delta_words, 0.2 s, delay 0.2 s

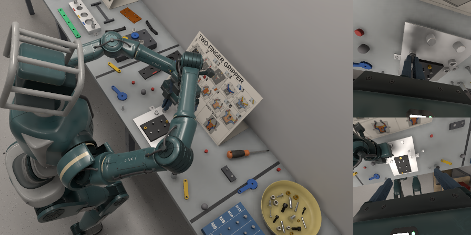R 136 910 651, 0 100 0, 57 0 -82, 110. L 98 1149 785, -25 95 -17, 57 0 -82, 7. Base. Camera 1995, 11 84 53, 99 -13 0

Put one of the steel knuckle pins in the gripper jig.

L down 6 tipaway 0 close 7 B500500500
